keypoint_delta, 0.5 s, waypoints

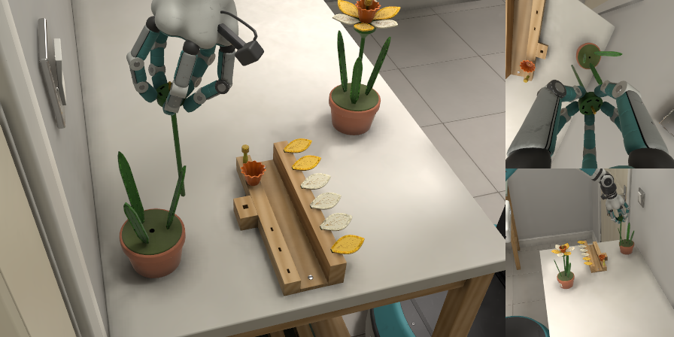R -101 447 624, -33 94 -11, -91 -29 28, 34, tips 0 -25 146, 24 -8 146, 16 21 146, -14 19 146, -23 -8 146. Base. Camera 704, 0 68 74, 100 0 0

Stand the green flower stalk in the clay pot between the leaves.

R475502467484495504512504497t500512494i482506491m490486491r511485491l517506491
